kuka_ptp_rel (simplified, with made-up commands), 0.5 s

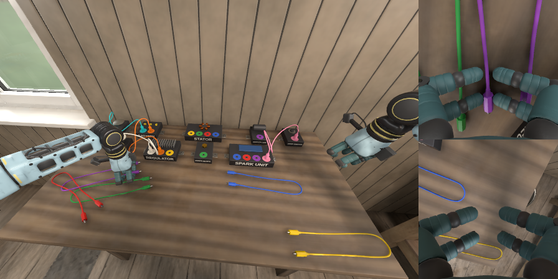R joints 48 66 -28 102 77 -104 95, 483 -375 147, 17 6 -98, 34 -94 0, 22, tips 19 -19 109, 19 20 109, -19 19 109, -19 -20 109. L joints 71 66 -83 96 79 -81 -130, 475 354 -8, 0 3 -100, 95 32 1, 10, tips 19 12 109, 19 -14 108, -19 -13 107, -19 14 108. Torso joints 641. Base. Camera 135 6 528, 73 6 -68, 8 -100 0

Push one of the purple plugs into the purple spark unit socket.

L: GRIP(0.0)
L: SET_thumb({thumb_x 0.0, thumb_y -6.8, thumb_z 0.1})
L: SET_index({index_x 0.0, index_y 6.4, index_z 0.3})
L: SET_middle({middle_x 0.0, middle_y -3.2, middle_z 0.8})
L: SET_ring({ring_x 0.0, ring_y 3.4, ring_z 0.4})
